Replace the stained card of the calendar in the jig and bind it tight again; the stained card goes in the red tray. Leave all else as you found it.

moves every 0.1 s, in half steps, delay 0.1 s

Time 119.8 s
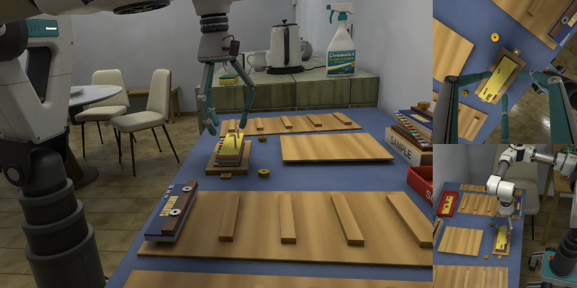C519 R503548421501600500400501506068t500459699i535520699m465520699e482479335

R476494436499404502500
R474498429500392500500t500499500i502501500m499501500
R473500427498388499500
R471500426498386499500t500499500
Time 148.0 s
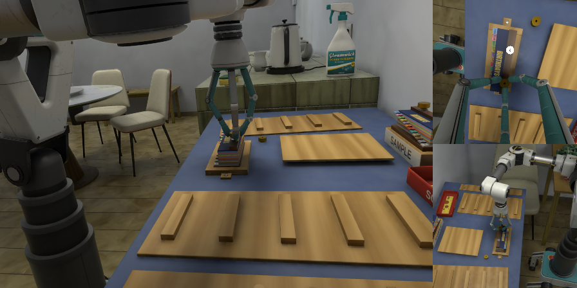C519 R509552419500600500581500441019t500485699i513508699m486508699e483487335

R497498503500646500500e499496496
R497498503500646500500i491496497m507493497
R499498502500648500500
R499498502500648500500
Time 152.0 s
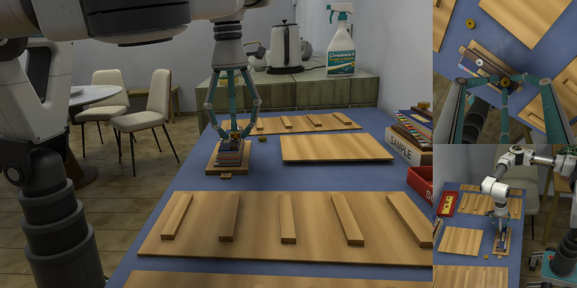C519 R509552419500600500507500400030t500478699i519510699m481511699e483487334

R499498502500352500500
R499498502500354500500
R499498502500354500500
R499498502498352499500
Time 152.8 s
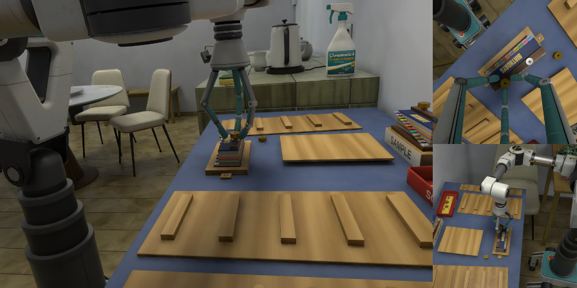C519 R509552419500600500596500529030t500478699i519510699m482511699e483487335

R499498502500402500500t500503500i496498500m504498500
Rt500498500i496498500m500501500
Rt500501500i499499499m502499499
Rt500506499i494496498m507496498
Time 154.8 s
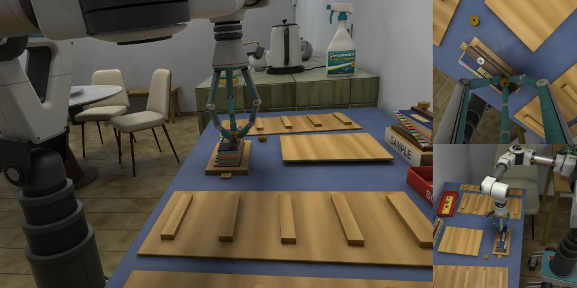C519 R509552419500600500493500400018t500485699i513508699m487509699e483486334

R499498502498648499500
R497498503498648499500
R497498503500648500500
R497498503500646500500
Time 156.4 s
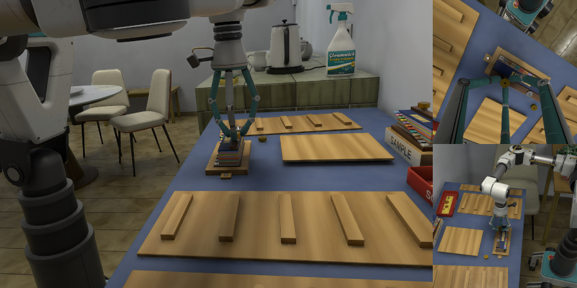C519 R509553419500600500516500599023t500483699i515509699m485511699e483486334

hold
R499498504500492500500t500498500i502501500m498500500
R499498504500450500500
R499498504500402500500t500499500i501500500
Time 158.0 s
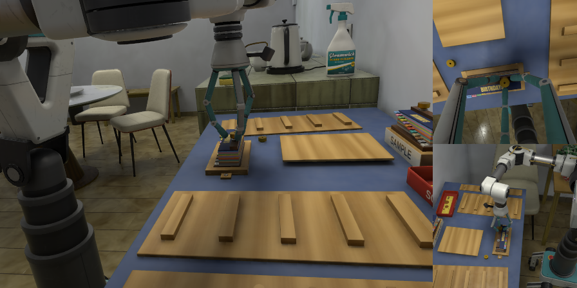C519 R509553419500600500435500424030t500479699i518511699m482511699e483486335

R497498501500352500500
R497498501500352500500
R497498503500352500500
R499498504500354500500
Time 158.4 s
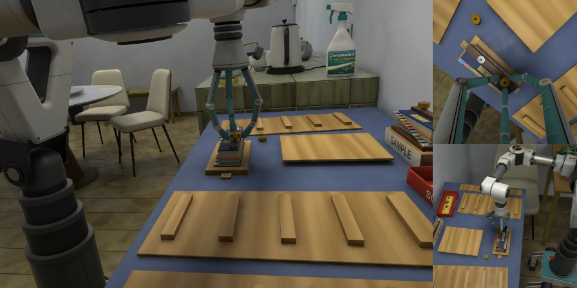C519 R509552419500600500519500402030t500479699i518511699m482511699e483486334

R499500504500352500500
R499500502500352500500
R499498502500352500500
R499498502500354500500
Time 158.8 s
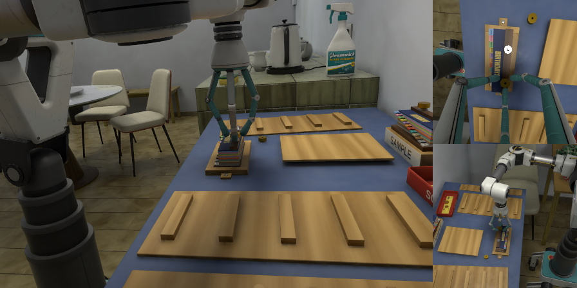C519 R509553419500600500589500453030t500479699i518511699m482511699e483487335

R499498502500354500500
R499498502500352500500t500502500i498499500m502498500
R497498501500352500500t500504500i496498500m504497500
R497498501500360500500t500504500
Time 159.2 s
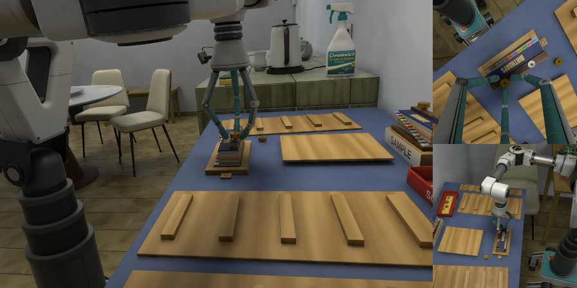C519 R509553419500600500592500540027t500480699i518510699m483510699e483487334

R497498501500402500500t500504500i496498500m504498500
Rt500504500i496498500m501500500
R499498504t500502499i496497498m505498498
Rt500505498i492494497m510495497
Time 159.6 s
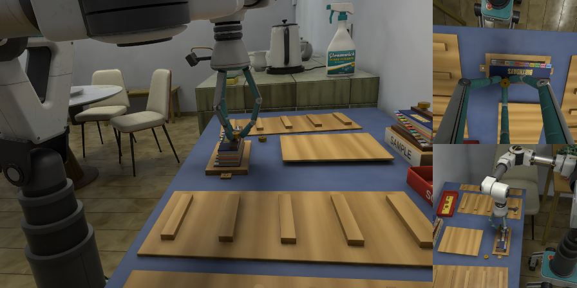C519 R509552419500600500558500581021t500484699i514509700m485509700e483487334

Rt500509496i487491494m515492494
R499498502498508499500i488492495m513493495
R497498501498548499500t500508497i491493496m510494496
R497498501500596500500t500506499i493495498m508495498
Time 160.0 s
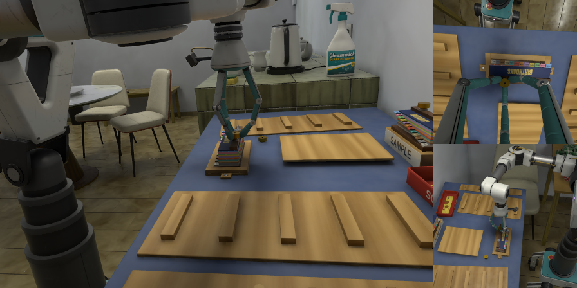C519 R509553419500600500561500580018t500485698i513508699m487508699e483487335

R497498501500630500500
R497498501500644500500m507494497
R499498504500648500500m507493497
R499498504500648500500
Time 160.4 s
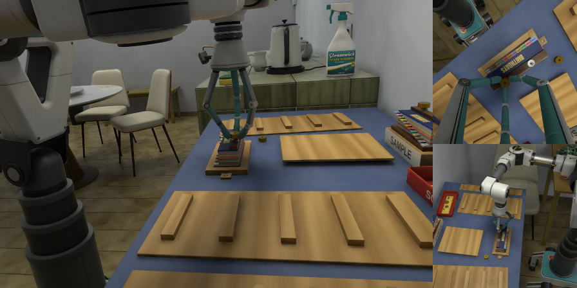C519 R509553419500600500599500516019t500485699i514508699m487509699e483487334

R499498504500648500500i490495496m508492496
R497498503500648500500t500508497i488494496m509491496
R497498503500648500500t500507497i490495496m508492496
R497498501500646500500t500506498i491495497m507493497e499494497
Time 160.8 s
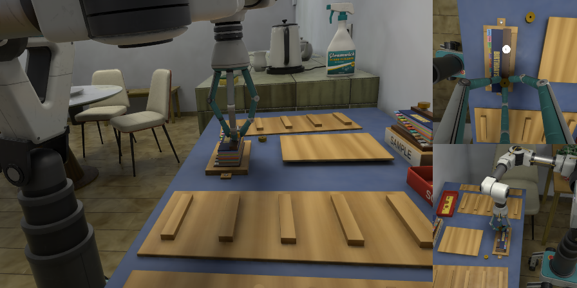C519 R509553419500600500574500432018t500485699i513508699m487508699e483487335

R499498502500646500500
R499498502498648499500i492495497m506493497
R499498504500648500500
R499498504500648500500t500508498i491495497m508493497
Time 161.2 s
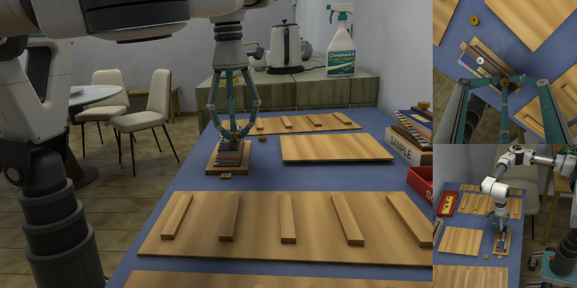C519 R509553419500600500494500400019t500484699i513508699m487507699e483486334

R499498504500648500500t500506498i492496497m507493497
R499498502500648500500t500507498
R499498502500648500500t500508497i490495496m509492496
R499498502500648500500t500507498i492495497m507493497
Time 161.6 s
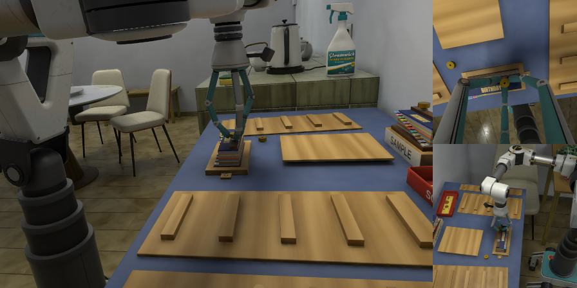C519 R509553419500600500418500443019t500484699i513508699m486507699e483486334

R497498501500648500500
R497498501498648499500t500506498
R499498502500648500500i493496498
R499498504500646500500t500508498i491495497m508492497
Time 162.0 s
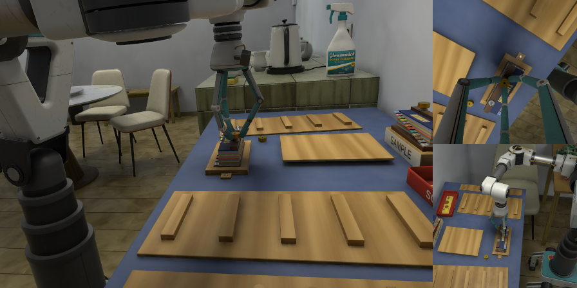C519 R509553419500600500404500529019t500484699i513508699m486507699e482486334

R499498502500646500500t500509497i490495496m509492496
R499498502500648500500t500505499i494497498m505495498
R499498502500648500500t500502499i498499499m502498499
R497498501500640500500t500499500i501500500m499500500
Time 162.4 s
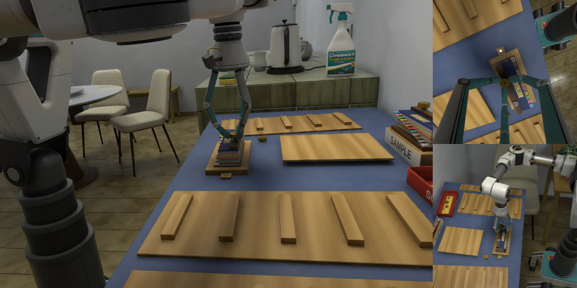C519 R509553419500600500462500593019t500484699i513508699m486507699e483487334

R497498501500598500500t500499500i501501500m499500500
R497498503500550500500t500498500i502501500m498500500
Rt500497500i502501500m498501500
Ri502501500
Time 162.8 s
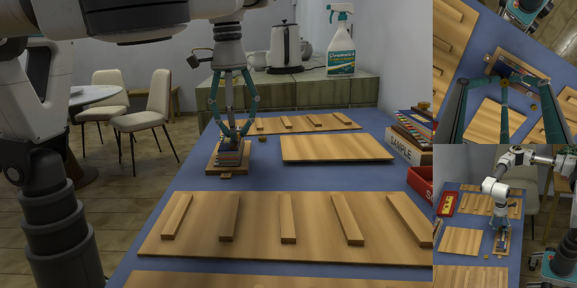C519 R509553419500600500515500599023t500482699i515509699m484508699e483487334

R499498502i502501500m498502500
R499498502500492500500
R499498502500454500500t500499500i502501500
R499498502500410500500m499501500
R499498502500376500500t500499501
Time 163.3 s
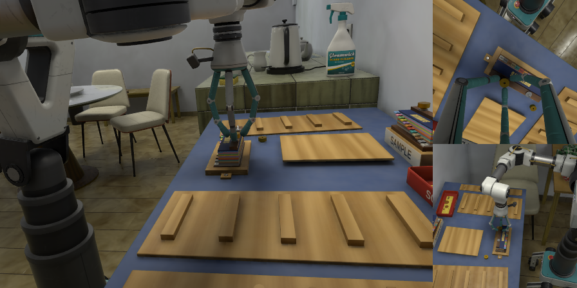C519 R509553419500600500508500600029t500479699i518510699m482510699e483487334

R499498502500364500500
R499498502498362499500
R497498503498362499500
R497498503498362499500
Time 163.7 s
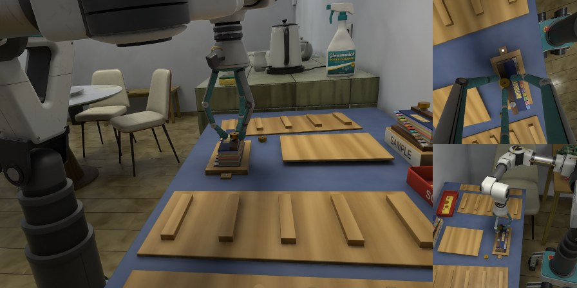C519 R509553419500600501436500577031t500478700i519511699m481511699e483487334

R497498503500362500500
R499498502500360500500
R499498502500360500500
R499498502500360500500
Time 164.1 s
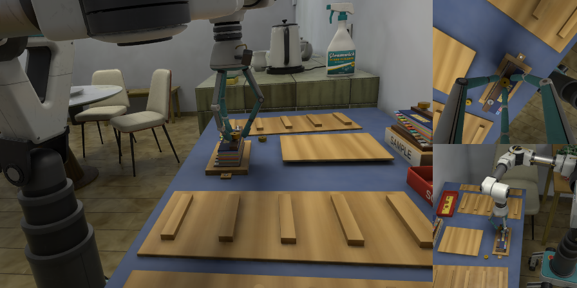C519 R509553419500600500400500503031t500478700i519511699m481511699e483487334

R499500502500362500500
R499500502500362500500
R499498502500362500500
R497498503501362498500
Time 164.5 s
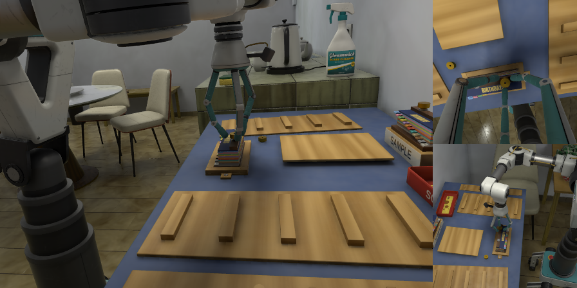C519 R509553419500600500431500427031t500478700i519511699m481511699e483487334

R497498503501362498500
R497498501500360500500
R499498502498360499500
R499498502500362500500
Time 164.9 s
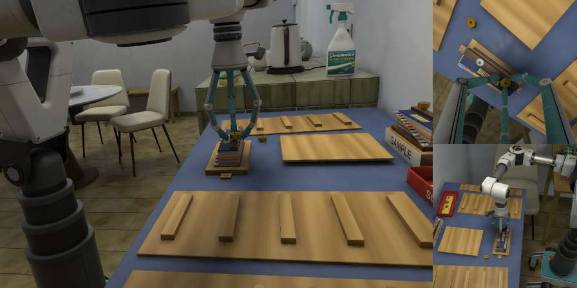C519 R509553419500600500509500400031t500478700i519511699m481511699e483487334

R499498502500362500500
R499498502500362500500
R499498502500360500500t500503500i499499501m502499500
R499498504500360500500t500506500i497498501m504498500
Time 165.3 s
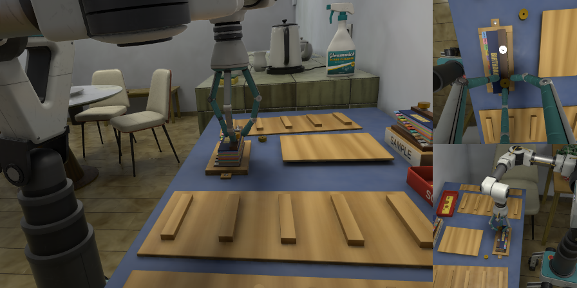C519 R509553419500600500580500440031t500478700i519511699m481511699e483487334

R497498503500368500500i496498500m504498500
R497498501500408500500t500505500i495497500m504498500
Rt500502499i498499499m502499499
R499498502t500506497i493496497m507496497
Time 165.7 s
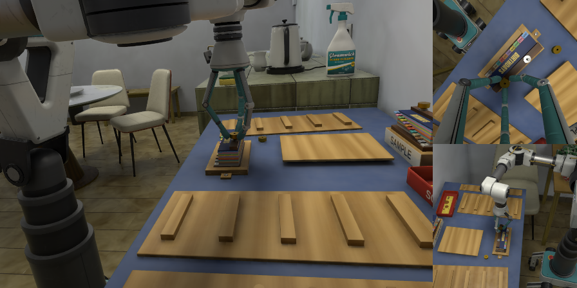C519 R509553419500600500599500513022t500484700i515509700m484509700e483487334

Rt500510496i488493495m512493495
hold
Rm512493496
R499498504500510500500
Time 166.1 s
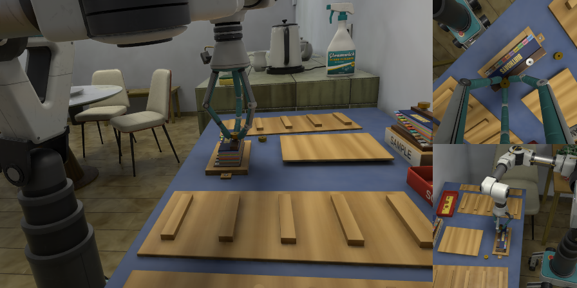C519 R509553419500600500598500519018t500486699i513508699m486509699e483487334

R499502502500534500500i489494496
R499502502500554500500i488494496m512492496
R499502502498568499500
R499502502498570499500t500509497i487494495
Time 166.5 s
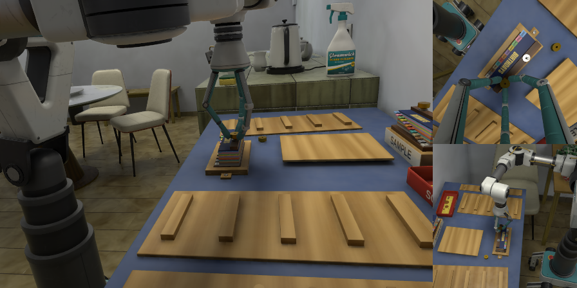C519 R509553419500600500600500498018t500486699i514507699m486509699e483487334

R497502501500572500500t500511497i485493495m513490495
R497502501500572500500t500512496i484492494m515489494
R497502501500572500500
R497502501500570500500i483492494
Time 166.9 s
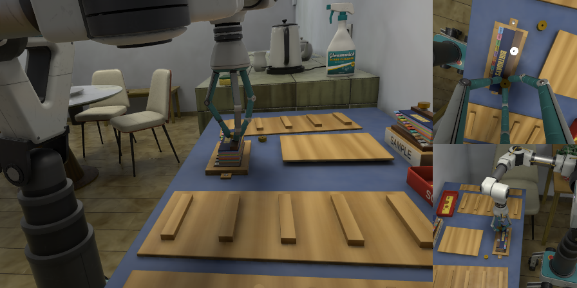C519 R509553419500600500590500456018t500486698i514507699m486509699e483487334

R497500501500570500500
R497500501500572500500
R497502501500572500500
R497502501500572500500
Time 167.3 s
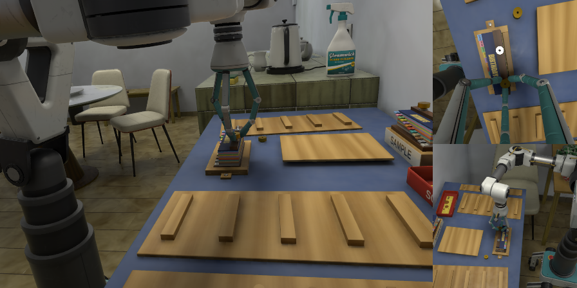C519 R509553419500600501563500422017t500486698i514507699m486509699e483487334

R497500501500572500500
R497500501500572500500i483494494
R497502501498570499500e500496500
R497502501499570502500
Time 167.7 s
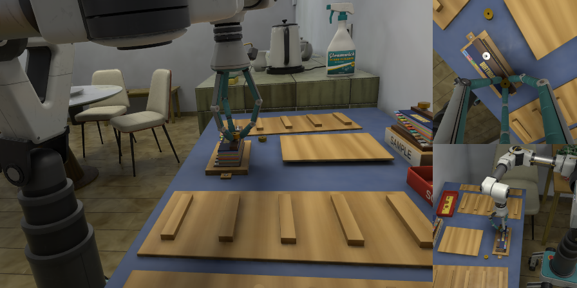C519 R509553419500600501524501403018t500486698i514507699m486509699e483488334

R497500501499570502500
R497500501500572500500
R497500501500572500500i482493494m512486494
R499500504500564500500
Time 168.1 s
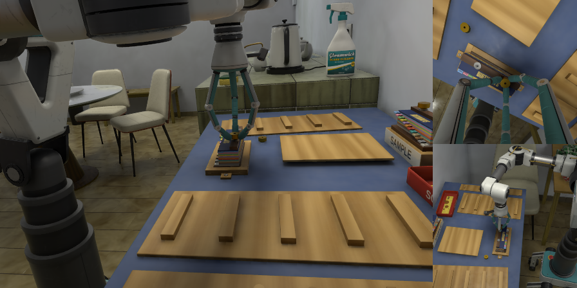C519 R509553419500600500481500402018t500486698i514507699m489511698e483487334

R499498502500494500500i480495493m510485494
Rm509484495
hold
hold
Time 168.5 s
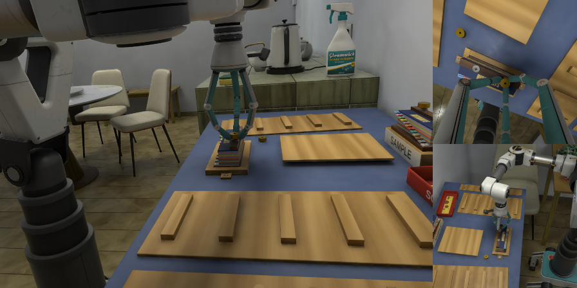C519 R509553419500600500477500403018t500486698i513508699m488509698e483487334

hold
R499500504500520500500i483493494m511485494
R499502504500538500500i482492493
R499502504500550500500m512484493
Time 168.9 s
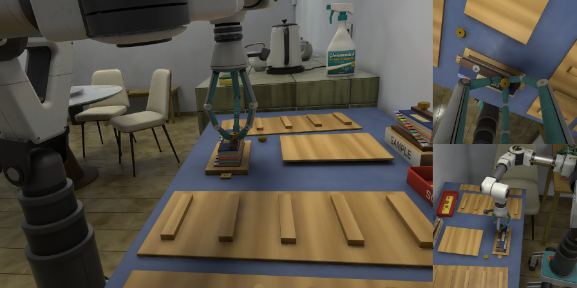C519 R509553419500600500473500404017t500486698i513508699m488510699e483487334

R499500502500554500500i481493493
R499500502498554499500m510482494
R499500502498552499500
R499500502498536499500i479496493m513492495
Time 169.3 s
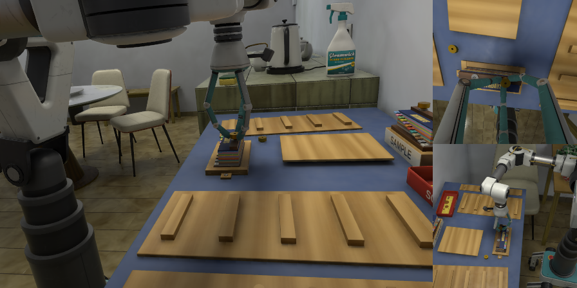C519 R509553419500600500444500417017t500486698i515506699m486503698e483487334

hold
R500500500500506500500
hold
Ri478497493m515491495
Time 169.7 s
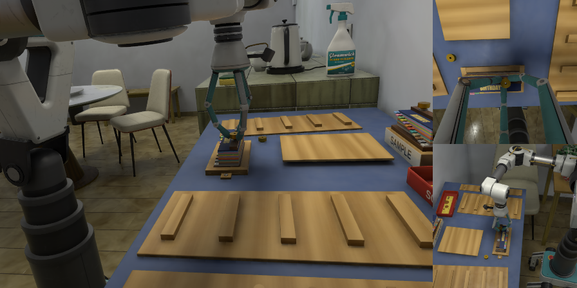C519 R509553419500600500435500424017t500486698i515506698m485505698e483487335

R497500501500504500500
R497500501500516500500i479497493m517492494
R495500502500530500500
R496500501500540500500
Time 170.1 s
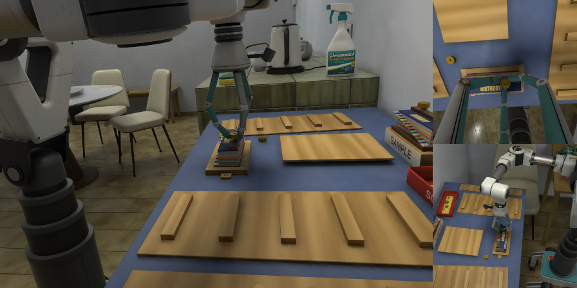C519 R509553419500600500431500428017t500486698i514505698m485506699e483487334

R496500501500542500500
R497500501500532500500i478500493m516489493
hold
Ri477503493m515487493
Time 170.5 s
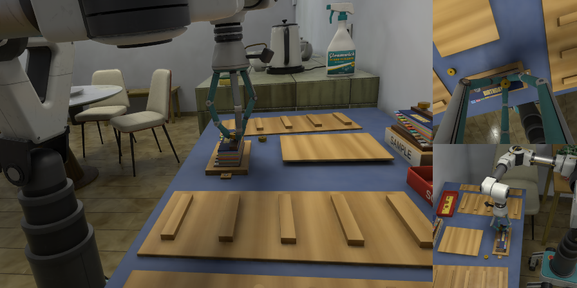C519 R509553419500600500417500444017t500487698i515503698m486509699e483487334

hold
hold
R495498502500486500500t500505498i489500497m508493497
R495496502500472500500t500499500i500499500m501500500
R495496502500462500500i501501500m499501500
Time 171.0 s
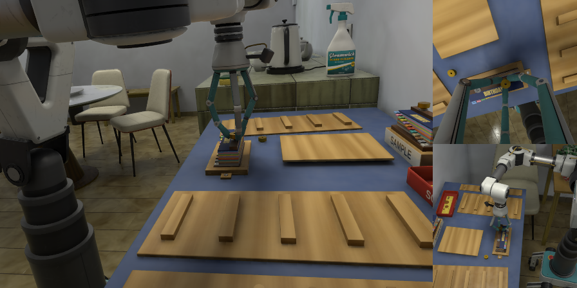C519 R509553419500600500417500444017t500487698i514503698m486509699e483487334

R497496501498460499500t500499500i501502500m499501500
R499496502498460499500t500499500i501502500m498501500
R499498504500460500500t500498500i502502500m498501500
R499498504500460500500i502501500
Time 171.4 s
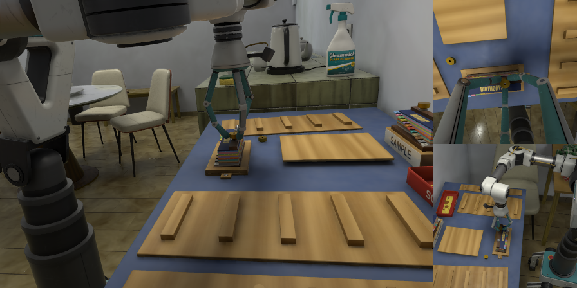C519 R509553419500600500433500426022t500484698i516505698m484510699e483487334

R497498501500458500500t500499500m500501500
R497498501500458500500
R499498502500462500500t500500501i498503501m501499500
R499498504500474500500t500502501i496502501m503497500
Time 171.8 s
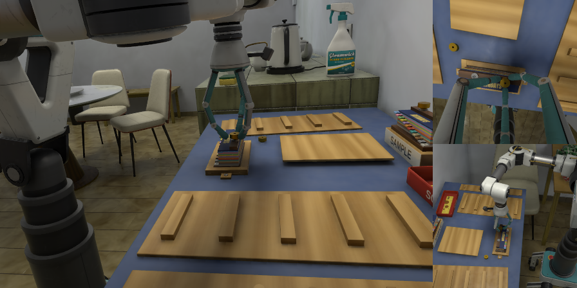C519 R509553419500600500453500412025t500482698i518506698m483511699e483487334

Rt500503501
Rt500504500i496499500m503498500
Rt500503499i496499499
Rt500508497i488494496m510494496
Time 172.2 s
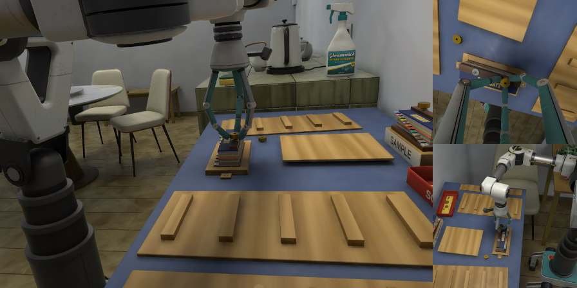C519 R509553419500600500464500407020t500485699i514508699m485509699e483487334

Rt500514494i481489492m518489492
Rt500515494i479488491m520488491
Rm519489492
hold
Rm519490493
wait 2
R499500502500520500500
R499502502500538500500
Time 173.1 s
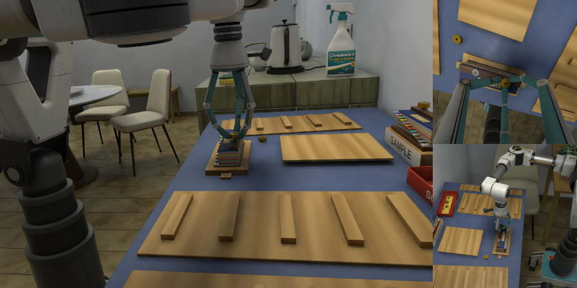C519 R509553419500600500464500407017t500487698i514508699m486508698e483487334

R499502502500552500500i480487491m519491492
R499502502500556500500
R500502500500558500500i478490491m516489493
R498502499500558500500i477493491m514487494
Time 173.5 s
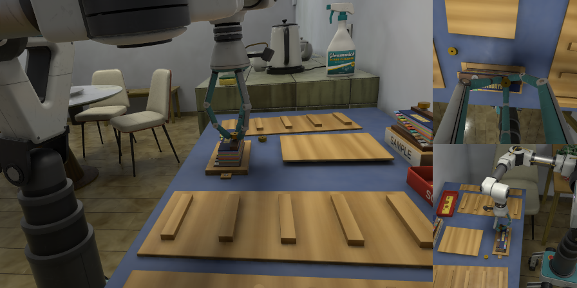C519 R509553419500600500440500420017t500486698i516505699m490510698e483487334

R498502499498558499500i475495492m511486495
R498502499497554501500i474496491m510485494
R497500501499538502500i477499493m513482493
R497500503
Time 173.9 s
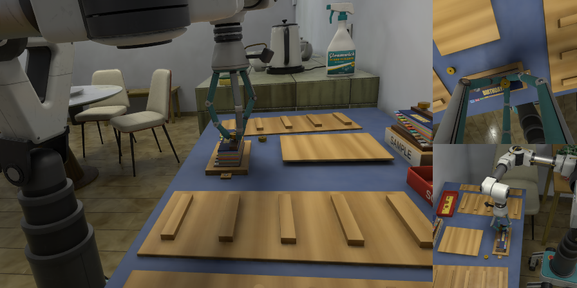C519 R509553419500600500417500445016t500486698i514502698m490512698e483487334

R497500503500506500500i477502494m512479493
Ri477503494m511478493
Ri477504493m510477492
R497500503500502500500i476505493m510476493
R497500503500516500500
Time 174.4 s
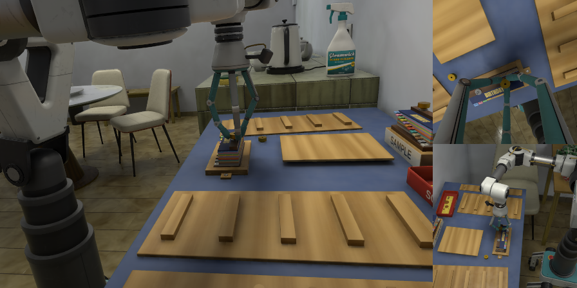C519 R509553419500600500412500452016t500487698i514501698m489512698e483488334

R497500503500530500500i476506493m511476492
R496500505500540500500
R496500505500542500500
R496500505500530500500
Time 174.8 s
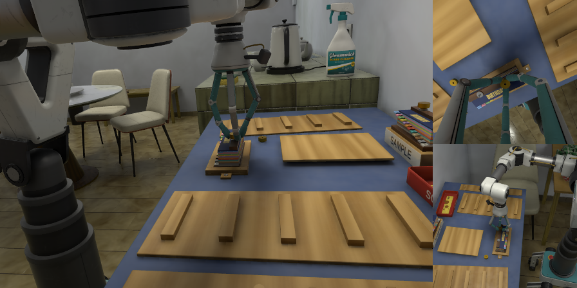C519 R509553419500600500406500465016t500487698i514502698m487510699e483488334

R496500505500516500500
hold
R494502504500502500500t501504500i480499494m517504497
Rt500505499i484496496
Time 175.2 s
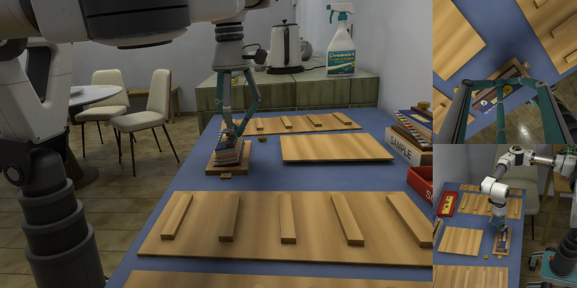C519 R510553418500600500402500478004t500496695i506506696m491491694e483487334

hold
Rt500499500i492497498m509508499
R493500508t500496501i496498499m505509500
R493496508t500497501i498499500m501505501
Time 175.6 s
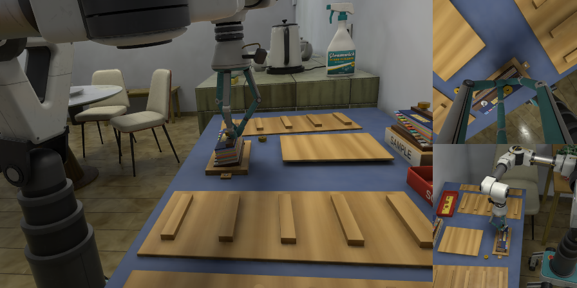C519 R509553418500600500402500479003t500497695i506506696m491493695e483487334

R493494508t500500501i499500500m501502500
R495494507t500501500i499501500m500501500
R496494505t500499500i499502500m499501500
Rt500500499i498500499m501500499
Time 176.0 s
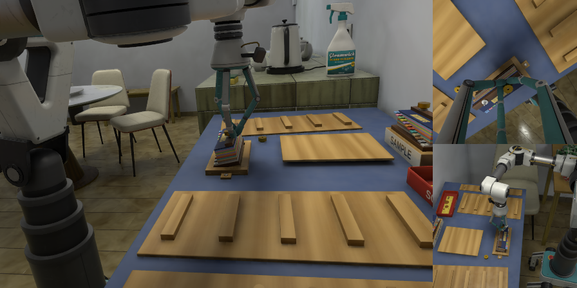C519 R509552419500600500402500478005t500497696i509507697m490493696e483487335

R496494505t500499500i498500499m501500500
Rt500496500i501502499m498502500
Rt500486502i509506500m491511502
Rt500480503i516509501m486514503
